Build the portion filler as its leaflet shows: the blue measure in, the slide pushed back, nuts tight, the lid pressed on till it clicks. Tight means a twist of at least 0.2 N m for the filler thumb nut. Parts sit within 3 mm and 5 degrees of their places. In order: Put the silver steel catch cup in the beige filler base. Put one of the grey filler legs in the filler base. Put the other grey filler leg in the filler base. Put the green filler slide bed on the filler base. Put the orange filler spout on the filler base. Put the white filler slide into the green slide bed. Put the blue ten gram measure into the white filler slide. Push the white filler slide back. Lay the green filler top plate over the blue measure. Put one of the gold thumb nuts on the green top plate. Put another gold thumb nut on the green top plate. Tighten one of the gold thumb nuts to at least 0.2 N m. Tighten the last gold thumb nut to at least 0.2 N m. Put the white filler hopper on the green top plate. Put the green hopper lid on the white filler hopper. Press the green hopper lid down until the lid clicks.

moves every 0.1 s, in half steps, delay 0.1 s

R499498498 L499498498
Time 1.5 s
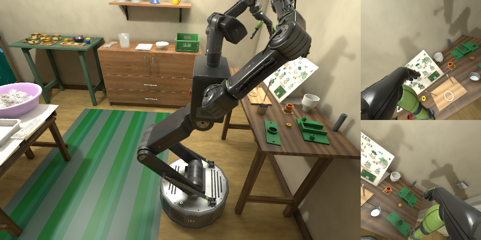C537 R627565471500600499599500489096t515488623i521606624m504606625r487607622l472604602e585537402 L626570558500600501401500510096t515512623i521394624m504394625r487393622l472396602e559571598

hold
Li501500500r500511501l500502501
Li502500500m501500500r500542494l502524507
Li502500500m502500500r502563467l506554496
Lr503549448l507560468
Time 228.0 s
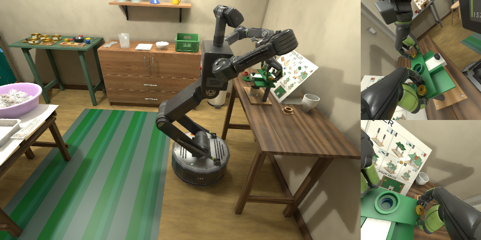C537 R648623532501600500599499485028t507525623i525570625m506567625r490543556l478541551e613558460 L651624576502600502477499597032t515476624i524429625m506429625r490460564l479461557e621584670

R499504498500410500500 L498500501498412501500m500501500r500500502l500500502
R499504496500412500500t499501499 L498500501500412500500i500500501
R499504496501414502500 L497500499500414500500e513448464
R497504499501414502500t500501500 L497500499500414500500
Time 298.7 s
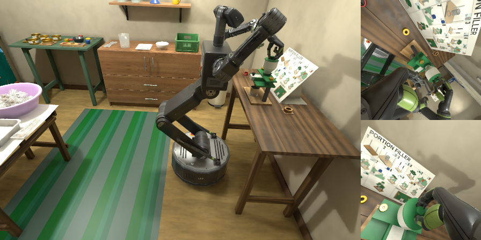C537 R649597553500600498598500481017t516530624i524563626m506562625r490543556l478542551e604537485 L645586601495481402500402519028t515475624i524432626m507432625r490460566l479461559e589601689

hold
hold
R497502499
R499504498t500509498i499495499m500497499
R499502498t500503500i500498500m500499500
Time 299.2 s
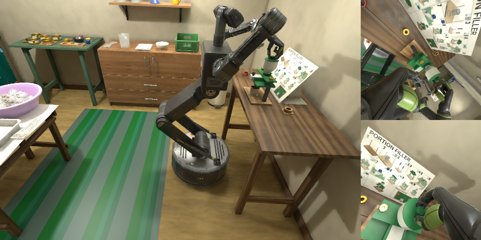C537 R649597553500600498598500482017t516530624i524563626m506562625r490543556l478542551e604537485 L645586601495481402500402519028t515475624i524432626m507432625r490460566l479461559e588601689

Rt500499500i500501500m500501500
Rt500497500i500503500m500503500
Rt500495500i500505500m500505500
Rt500492500i499508500m500508500r500498503l500498504
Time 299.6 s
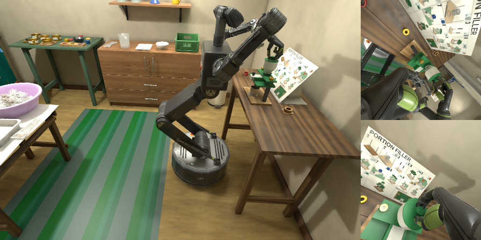C537 R650597553500600498598500481022t515528625i525565626m507564625r490543556l478542551e604537485 L645586601495481402500402519028t515475624i524432626m507432625r490460566l479461559e588601689

Rt500495500r500497504l500499503
Ri499503499r500498506l501498506
hold
Rl500500503
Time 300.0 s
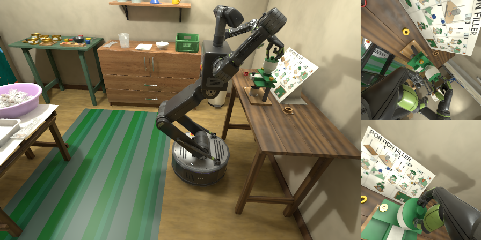C537 R650597553500600498598500481034t515522625i524571625m507571625r490540562l479539556e604537485 L645586601495481402500402519028t515475624i524432626m507432625r490460566l479461559e588601689

Rr500500502l500500502
Rr500500502l500500502
Rr500500502
Rr500500502
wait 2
R499496498
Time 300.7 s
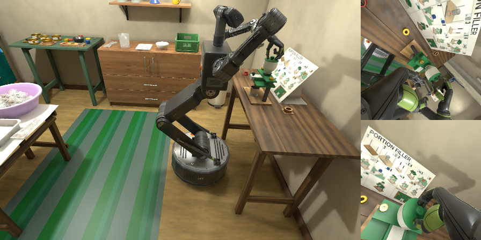C537 R650597553500600498598500481034t515522625i523571625m507571625r490540566l478539559e604537485 L645586601495481402500402519028t515475624i524432626m507432625r490460566l479461559e588601689

R499480498
R499464496
R501460491500496500500
R505466484500490500500t500494499i500506500m500506500e491500480
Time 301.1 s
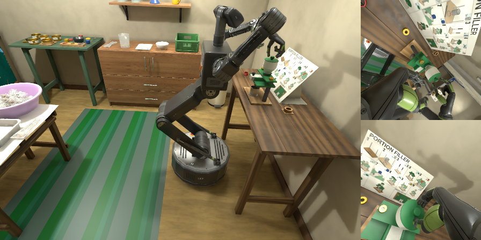C537 R650591553500600498598500483034t515522625i523571625m507571625r490540566l478539559e603537484 L645586601495481402500402519028t515475624i524432626m507432625r490460566l479461559e588601689

R517472463502478499500t500487499i500513500m500513500e494512451
R529474442502466499500t500489500
R540476419502454499500
R547476406502446499500
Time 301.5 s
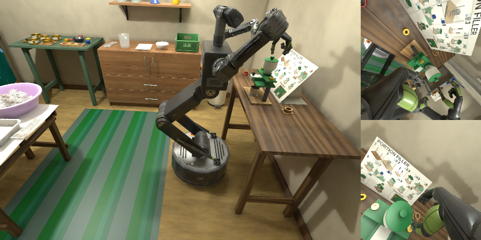C537 R655586541500600499600500507059t515510624i523584625m507584625r490540566l478539559e602543468 L645586601495481402500402519028t515475624i524432626m507432625r490460566l479461559e588601689

R545476409502446499500
R539480421500452500500e499556435
R528486444500464500500
R517490463500478500500
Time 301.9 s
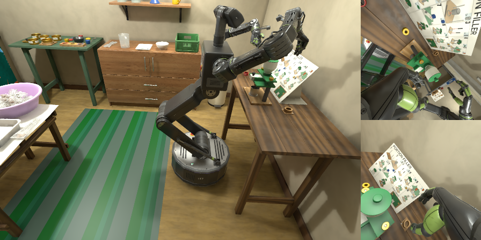C537 R664582524500600500591500541059t515510624i523584625m507584625r490540566l478539559e603556452 L646586600495481402500402519028t515475624i524432626m507432625r490460566l479461559e588601689

R506494481499490498500
hold
hold
R497498499500500500500
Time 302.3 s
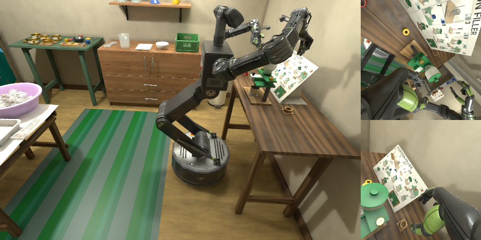C537 R665581522500600500589500545059t515510624i523584625m507584625r490540566l478539559e603557451 L646586601495481402500402519028t515475624i524432626m507432625r490460566l479461559e588601689

hold
hold
hold
hold
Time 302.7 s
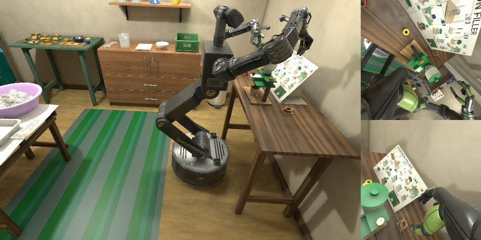C537 R665581522500600500589500545059t515510624i523584625m507584625r490540566l478539559e603557451 L646586601495481402500402519028t515475624i524432626m507432625r490460566l479461559e588601689

hold
hold
hold
hold
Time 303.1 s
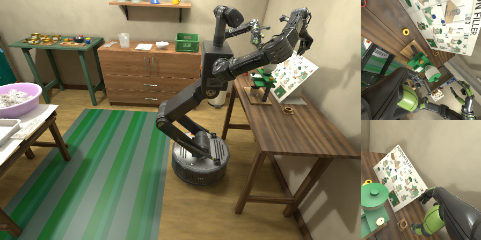C537 R665581522500600500589500545059t515510624i523584625m507584625r490540566l478539559e603557451 L646586601495481402500402519028t515475624i524432626m507432625r490460566l479461559e588601689

done
